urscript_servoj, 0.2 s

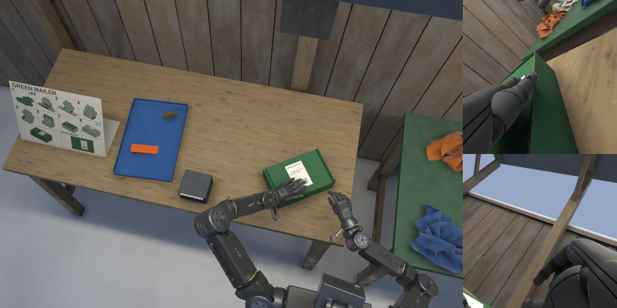R joints 44 34 -60 122 154 38 -100, 544 51 957, 69 55 -46, 43 20 88, 10, tips 13 23 104, 13 55 105, 6 37 62, -8 34 55, -18 33 50. L joints -49 135 22 113 -16 -3 123, 544 206 842, 18 -15 -97, -71 66 -23, 28, tips 46 -87 62, 22 -122 79, 4 -133 81, -15 -124 79, -33 -103 71. Torso joints 595. Base. Camera -109 251 2594, 41 12 -90, 23 -97 -2
servoj([0.7706, 0.5860, -1.0539, 2.1328, 2.6861, 0.6647, -1.7443]) # right
rq_move(223) # right
set_thumb([0.013, 0.023, 0.104]) # right
set_index([0.013, 0.055, 0.105]) # right
set_middle([0.006, 0.037, 0.062]) # right
set_ring([-0.008, 0.034, 0.055]) # right
set_little([-0.018, 0.033, 0.050]) # right
servoj([-0.8469, 2.3577, 0.3849, 1.9767, -0.2866, -0.0531, 2.1492]) # left
rq_move(168) # left
set_thumb([0.046, -0.087, 0.062]) # left
set_index([0.022, -0.122, 0.079]) # left
set_middle([0.004, -0.133, 0.081]) # left
set_ring([-0.015, -0.124, 0.079]) # left
set_little([-0.033, -0.103, 0.071]) # left
set_torso([0.595])
set_base([0.000, 0.000, 0.0000])

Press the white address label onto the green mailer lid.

servoj([0.7739, 0.5838, -1.0539, 2.1226, 2.6892, 0.6594, -1.7431]) # right
rq_move(224) # right
set_index([0.013, 0.054, 0.105]) # right
set_middle([0.005, 0.036, 0.062]) # right
set_little([-0.017, 0.033, 0.050]) # right
servoj([-0.8698, 2.3765, 0.3861, 1.9519, -0.2779, -0.0381, 2.1504]) # left
rq_move(174) # left
set_index([0.022, -0.120, 0.081]) # left
set_middle([0.004, -0.129, 0.085]) # left
set_ring([-0.015, -0.122, 0.082]) # left
set_base([0.001, -0.001, 0.0012])
